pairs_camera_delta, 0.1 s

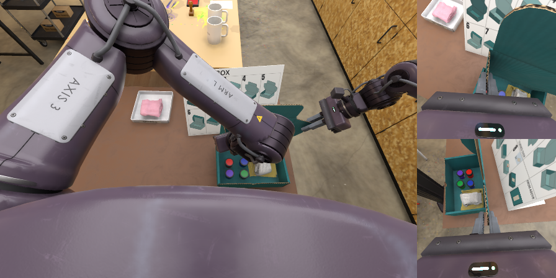R 352 -46 618, -55 36 75, 3 -89 45, 10. L 59 -8 598, -16 -9 98, 95 -27 13, 2. Base. Camera 740, 0 -45 -89

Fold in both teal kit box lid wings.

R: position x=+0 y=+0 z=+0 grip=-1 | L: position x=+6 y=-1 z=+1 rotation rx=-0.3 ry=-3.0 rz=-5.8 grip=-2 | base forward=+0 left=+0 turn_left=+0.0
